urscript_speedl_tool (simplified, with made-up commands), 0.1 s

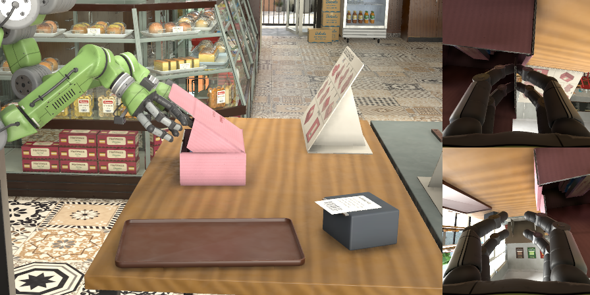R -109 411 1647, 77 61 -17, 24 -4 97, 26, tips 19 -21 147, 18 21 146, -18 21 146, -18 -22 147. L -64 454 1928, 82 57 0, -6 7 100, 0, tips 18 4 146, 18 -8 146, -18 -6 146, -18 5 145. Base. Camera 571, 0 27 96, 100 0 0

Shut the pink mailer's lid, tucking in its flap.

right: speedl(in_tool([-0.069, -0.032, -0.147, 0.14, 0.55, -0.06]), a=5)
right: rq_move(202)
right: set_thumb([0.000, 0.000, 0.000])
right: set_index([0.000, 0.000, 0.000])
right: set_middle([0.000, 0.000, 0.000])
right: set_ring([0.000, 0.000, 0.000])
left: speedl(in_tool([0.000, 0.000, 0.000, 0.00, 0.00, 0.00]), a=5)
left: rq_move(254)
left: set_thumb([0.000, 0.000, 0.000])
left: set_index([0.000, 0.000, 0.000])
left: set_middle([0.000, 0.000, 0.000])
left: set_ring([0.000, 0.000, 0.000])
set_base([0.000, 0.000, 0.00])
